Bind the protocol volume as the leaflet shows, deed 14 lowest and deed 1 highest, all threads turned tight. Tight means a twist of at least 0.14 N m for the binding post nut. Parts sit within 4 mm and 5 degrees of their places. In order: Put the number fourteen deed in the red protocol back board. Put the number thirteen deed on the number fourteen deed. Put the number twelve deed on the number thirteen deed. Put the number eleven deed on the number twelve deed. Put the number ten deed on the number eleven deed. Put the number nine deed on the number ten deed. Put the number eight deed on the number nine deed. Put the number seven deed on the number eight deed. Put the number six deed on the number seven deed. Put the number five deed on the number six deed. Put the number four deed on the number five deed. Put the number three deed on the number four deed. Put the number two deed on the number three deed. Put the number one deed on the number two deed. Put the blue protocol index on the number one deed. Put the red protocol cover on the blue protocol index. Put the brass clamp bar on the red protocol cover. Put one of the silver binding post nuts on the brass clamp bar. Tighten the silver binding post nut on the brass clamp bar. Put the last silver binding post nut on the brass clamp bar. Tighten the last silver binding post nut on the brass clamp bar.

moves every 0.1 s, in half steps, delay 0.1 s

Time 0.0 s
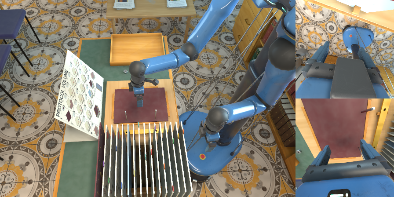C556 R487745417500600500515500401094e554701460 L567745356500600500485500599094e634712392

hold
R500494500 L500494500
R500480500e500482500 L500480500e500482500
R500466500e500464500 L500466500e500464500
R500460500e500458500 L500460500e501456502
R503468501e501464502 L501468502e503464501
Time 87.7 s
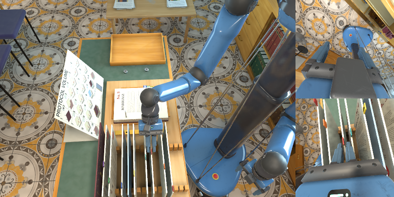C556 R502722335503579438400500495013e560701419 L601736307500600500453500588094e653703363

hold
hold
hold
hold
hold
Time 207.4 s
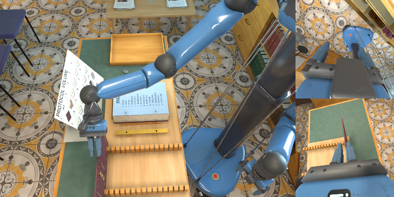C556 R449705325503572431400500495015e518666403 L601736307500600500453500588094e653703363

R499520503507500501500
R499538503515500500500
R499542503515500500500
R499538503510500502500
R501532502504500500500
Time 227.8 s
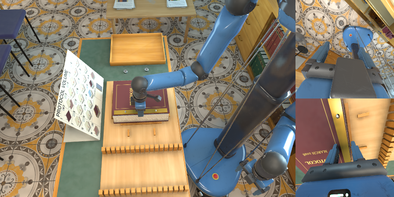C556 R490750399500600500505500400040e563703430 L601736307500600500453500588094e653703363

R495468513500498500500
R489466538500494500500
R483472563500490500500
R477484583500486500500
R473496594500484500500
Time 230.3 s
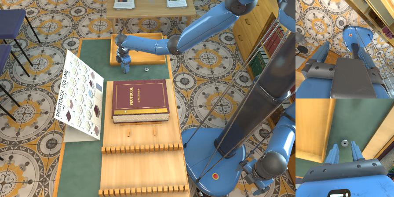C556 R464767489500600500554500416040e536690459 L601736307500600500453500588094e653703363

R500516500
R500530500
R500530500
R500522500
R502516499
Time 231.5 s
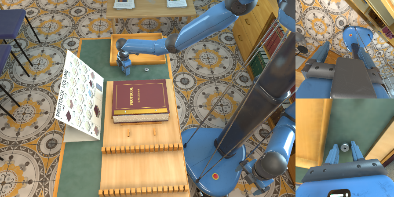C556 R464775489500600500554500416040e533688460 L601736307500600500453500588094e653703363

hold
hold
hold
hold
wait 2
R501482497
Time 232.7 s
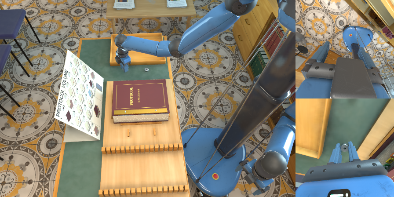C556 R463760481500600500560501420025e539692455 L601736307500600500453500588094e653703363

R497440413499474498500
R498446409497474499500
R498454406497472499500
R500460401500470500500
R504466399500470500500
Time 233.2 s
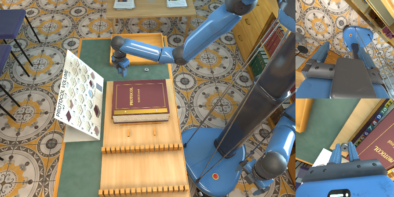C556 R463746456500600500578500438025e542696445 L601736307500600500453500588094e653703363

R506470398499470498500
R508476397499470498500
R510482396498470501500
R514486397498470501500
R518488397499470498500
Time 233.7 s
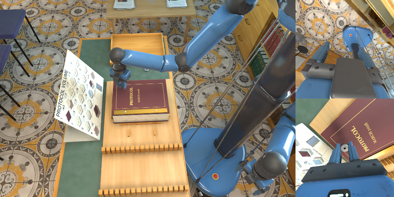C556 R465740428500600500593500463025e544697435 L601736307500600500453500588094e653703363

R518492397500470500500
R517496399498472501500
R515500414497478499500
R511504429500484500500
R508508450500490500500
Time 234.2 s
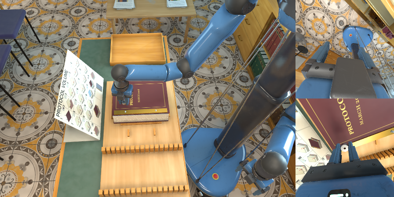C556 R470739404500600500599500484025e544696428 L601736307500600500453500588094e653703363

R504508470
R500504487
hold
hold
R501512502
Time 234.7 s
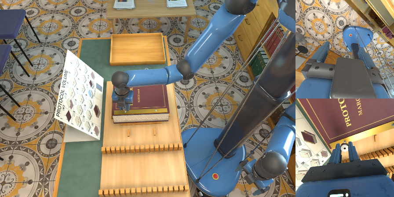C556 R470740398500600500599500487025e544696425 L601736307500600500453500588094e653703363

R503524501
R501524502
R500516500
R500512500
R503512501
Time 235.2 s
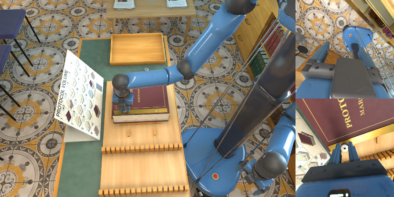C556 R470746398500600500599500487025e545696425 L601736307500600500453500588094e653703363

R501512502
R500510500
hold
hold
R500500500500544500500
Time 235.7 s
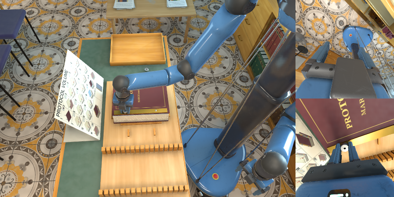C556 R470748398500600500599500487025e545696425 L601736307500600500453500588094e653703363

R500500500500588500500
R500500500500604500500
R500500500500604500500
R500500500500604500500
R500500500500604500500
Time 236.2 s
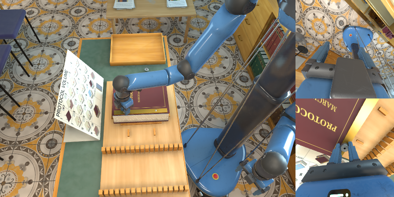C556 R470748398500600500549500413025e545696425 L601736307500600500453500588094e653703363

R500500500500604500500
R501500502500604500500
R501500502500604500500
R501500502500606500500
R500500500500604500500
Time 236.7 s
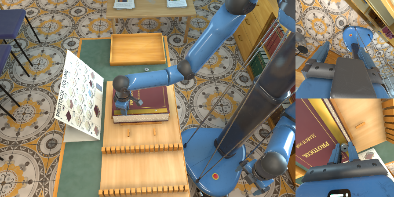C556 R470748398500600500453500412025e546697425 L601736307500600500453500588094e653703363

R501500502500604500500
R501500502500604500500
R501500502500604500500
R501500502500606500500
R501500502500606500500
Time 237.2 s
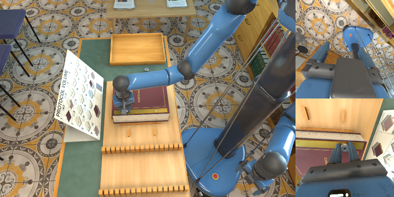C556 R470748398500600500400500492025e546697425 L601736307500600500453500588094e653703363

R501500502500604500500
R501500502500604500500
R501500502500604500500
R501500502500598500510
R501500502500560500509
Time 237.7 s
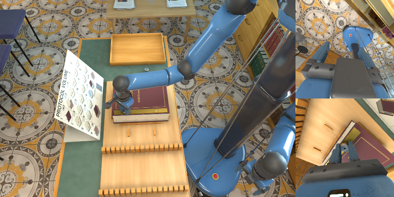C556 R470748398500600500437500578025e546696425 L601736307500600500453500588094e653703363

R501500502500520500500
hold
R500500500500496500500
R500500500500484500500
R499502498500466500500
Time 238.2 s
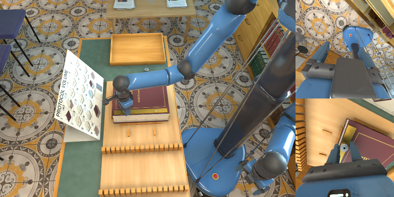C556 R470748399500600500441500580034e546697425 L601736307500600500453500588094e653703363

R500502500500436500500
R500500500500408500500
R500498500500396500500
R500498500500396500500
R502500499500396500500
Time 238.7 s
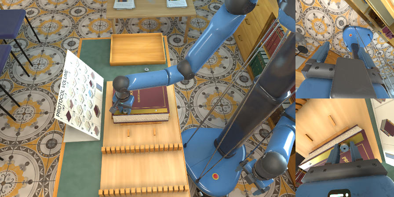C556 R470748399500600500401500511034e545696425 L601736307500600500453500588094e653703363

R502500499500394500500
R500500500500394500500
R500500500500394500500
R500500500500394500500
R500498500500396500500
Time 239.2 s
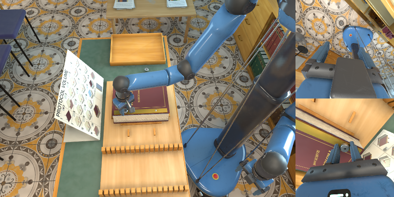C556 R470748398500600500438500421034e546697425 L601736307500600500453500588094e653703363

R500498500500396500500
R500500500500394500500
R501500502500394500500
R501500502500394500500
R500500500500396500500
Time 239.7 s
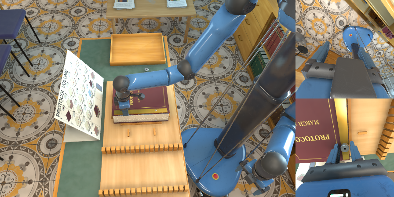C556 R470748399500600500524500403034e546697425 L601736307500600500453500588094e653703363

R500498500500396500500
R500498500500394500500
R500500500500394500500
R500500500500394500500
R500500500501394502500
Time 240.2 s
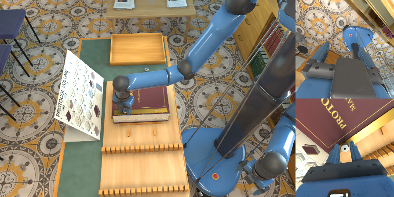C556 R470748399500600500598500479034e545696425 L601736307500600500453500588094e653703363

R500500500501396502500
R502500499500396500500
R500498500500394500500
R500498500500394500500
R500500500500394500500
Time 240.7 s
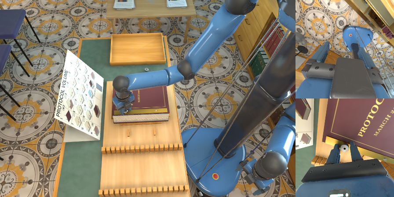C556 R470748398500600500570500571034e545696425 L601736307500600500453500588094e653703363

R500500500500394500500
R500500500500396500500
R501500502500402500500
R501500502500440500500
R500498500500480500500
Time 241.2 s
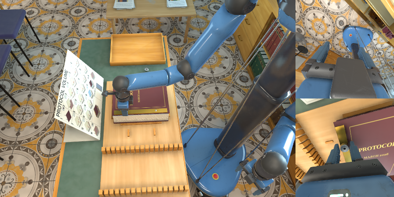C556 R470748399500600500494500600034e545696425 L601736307500600500453500588094e653703363

hold
R500500500500500500466
hold
hold
hold
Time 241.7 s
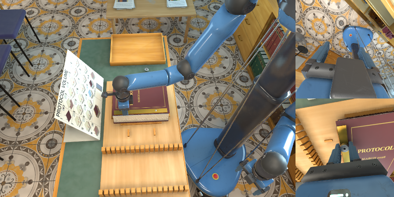C556 R470748398500600500490500599025e545696425 L601736307500600500453500588094e653703363

hold
hold
R501498502500546500500
R501498502500592500500
R501498502500608500500
R500498500500608500500
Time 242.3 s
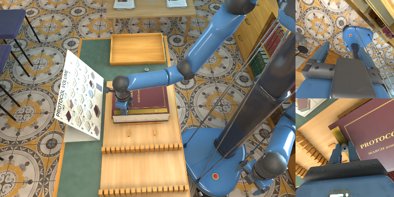C556 R470748398500600500544500590024e545696425 L601736307500600500453500588094e653703363

R500498500500608500500
R500498500500608500500
R500498500500608500500
R500498500500608500500
R500498500500608500500
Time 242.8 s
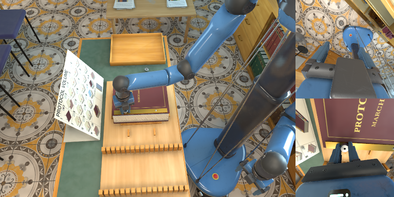C556 R470748398500600500600500508024e546697425 L601736307500600500453500588094e653703363

R500498500500608500500
R500498500500608500500
R500498500500608500500
R500498500500608500500
R500498500500608500500
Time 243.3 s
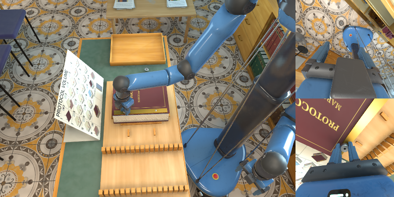C556 R470748398500600500558500419024e546697425 L601736307500600500453500588094e653703363

R500498500500608500500
R500498500500608500500
R500498500499608498500
R500498500499608498500
R500498500500608500500
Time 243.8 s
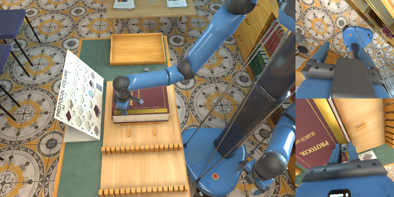C556 R470748398500600500460500408024e545696425 L601736307500600500453500588094e653703363

R501498502500608500500
R501498502500608500500
R501498502500608500500
R501498502500610500500
R501498502500610500500
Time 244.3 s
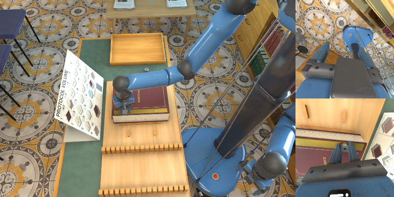C556 R470749398500600500401500488024e546697425 L601736307500600500453500588094e653703363

R501498502500608500500
R501498502502608499500
R501498502500608500500
R501498502500600500510
R501498502500562500500
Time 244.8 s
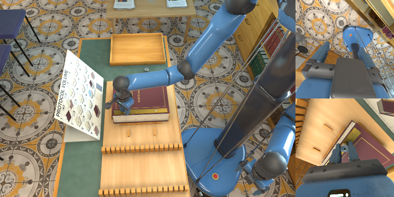C556 R470749398500600500437500578024e546697425 L601736307500600500453500588094e653703363

R501498502500522500500
hold
hold
hold
R501498497500492500500
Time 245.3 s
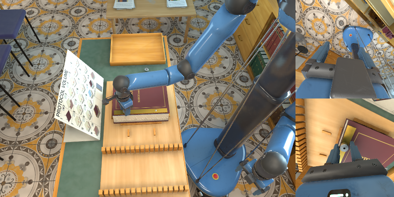C556 R470748399500600500445500584034e546697425 L601736307500600500453500588094e653703363

R501498497500454500500
R500500500500412500500
R501500502500394500500
R501500502500392500500
R500500500500392500500
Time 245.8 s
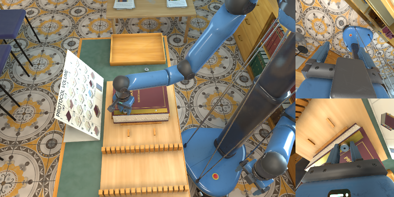C556 R470748399500600500403500523034e546697425 L601736307500600500453500588094e653703363

R500500500500392500500
R500500500500392500500
R500500500500392500500
R500498500500392500500
R500498500500394500500
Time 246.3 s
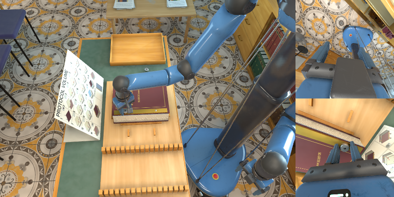C556 R470748398500600500431500428034e545696425 L601736307500600500453500588094e653703363

R500500500500392500500
R500500500500392500500
R500500500500392500500
R502498499500392500500
R502498499500392500500
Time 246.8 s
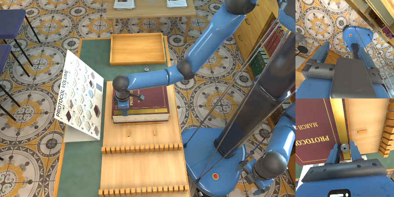C556 R470748398500600500527500404034e545696425 L601736307500600500453500588094e653703363

R501500502500392500500
R501500502500392500500
R500500500500392500500
R500500500500392500500
R500500500500392500500
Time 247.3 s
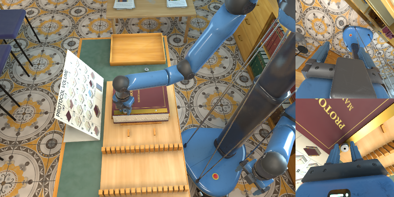C556 R470748399500600500596500474034e545696425 L601736307500600500453500588094e653703363

R500500500500392500500
R500498500500392500500
R500498500498392501500
R500500500498392501500
R500500500501392502500
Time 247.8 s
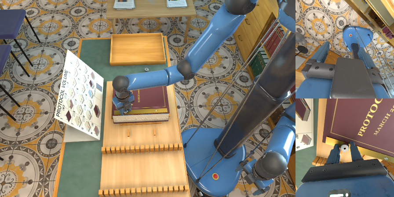C556 R470748398500600500572500570034e545696425 L601736307500600500453500588094e653703363

R500500500501392502500
R502500499500392500500
R501500502500400500500
R500498500500438500500
R500498500
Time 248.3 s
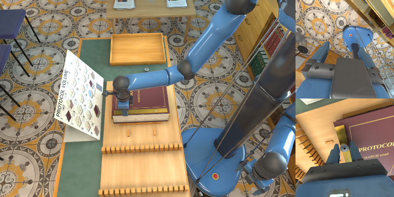C556 R470748399500600500492500600034e546697425 L601736307500600500453500588094e653703363

hold
R500500500500500500465
hold
hold
hold
hold
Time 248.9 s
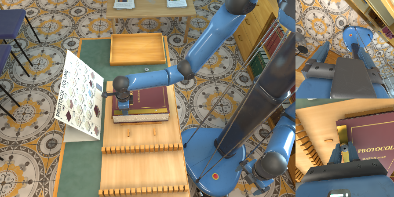C556 R470748398500600500490500600024e545696425 L601736307500600500453500588094e653703363

hold
hold
hold
R501500502500546500500
R501500502500592500500
R500500500500608500500
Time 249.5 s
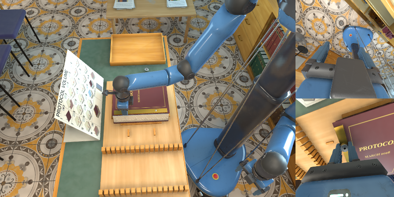C556 R470748398500600500525500597023e546696425 L601736307500600500453500588094e653703363

R500500500500608500500
R500500500500608500500
R500500500500608500500
R500500500500608500500
R500500500500608500500
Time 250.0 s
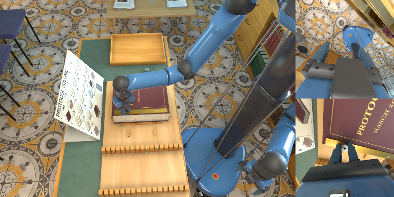C556 R470748398500600500596500528023e545696425 L601736307500600500453500588094e653703363

R501500502500608500500
R501498502500608500500
R500498500500608500500
R500498500500608500500
R500498500500608500500
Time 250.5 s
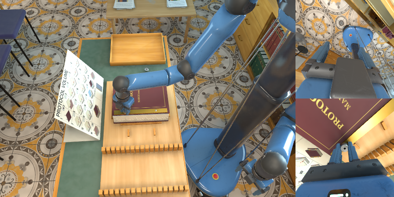C556 R470748398500600500580500440023e546697425 L601736307500600500453500588094e653703363

R500498500500608500500
R500498500500608500500
R500498500500608500500
R501498502500608500500
R501498502500608500500
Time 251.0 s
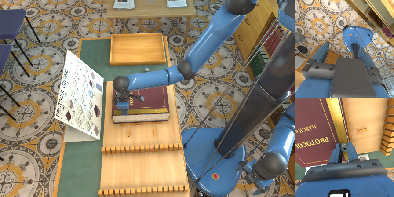C556 R470748398500600500479500402023e546697425 L601736307500600500453500588094e653703363

R500498500500608500500
R500498500500610500500
R500498500500608500500
R501498502500608500500
R501498502500608500500
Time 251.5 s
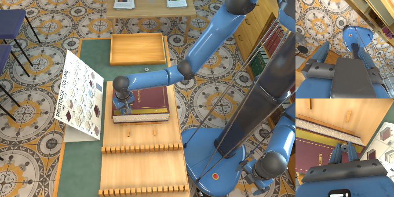C556 R470748398500600500405500468023e546696425 L601736307500600500453500588094e653703363

R501498502500608500500
R500498500500608500500
R500498500500608500500
R500498500500608500500
R501498502500600500511
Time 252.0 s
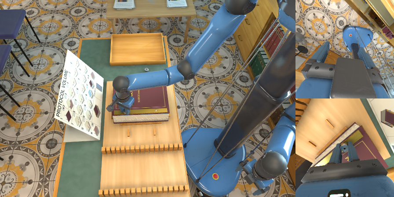C556 R470748398500600500424500565023e545696425 L601736307500600500453500588094e653703363

R501498502500562500500
R501498502500522500500
hold
hold
hold
